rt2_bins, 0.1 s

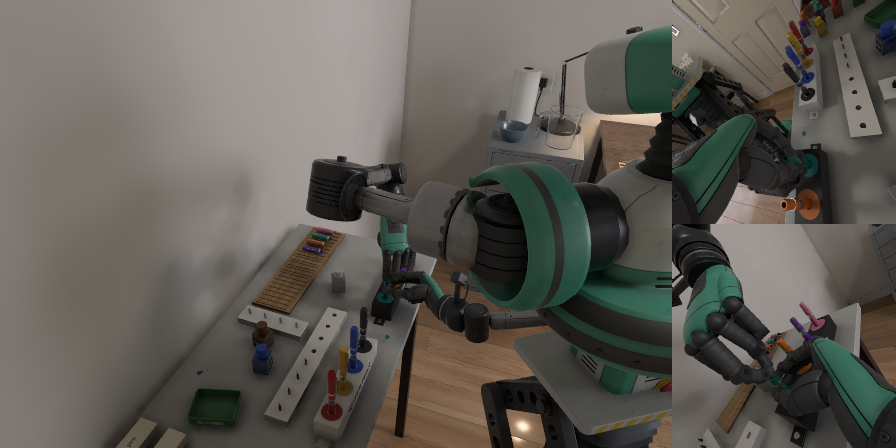R 410 232 73, 44 87 -21, 89 -45 1, 7, tips 16 35 124, 24 57 126, 7 58 126, -10 43 56, -22 42 51. L 414 235 111, -1 -1 -100, 99 -13 -1, 2, tips 14 -38 124, 24 -56 125, 7 -55 125, -10 -43 56, -22 -41 51. Base. Camera -469 573 840, 82 -20 -54, -24 -97 0

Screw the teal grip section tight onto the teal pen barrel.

0 128 128 128 128 128 128 255 128 128 128 128 128 128 128 128 128 128 128 128 128 128 128 128 128 128 128 128 128 255 128 127 127 128 130 127 128 129 128 128 128 128 128 128 128 128 128 128
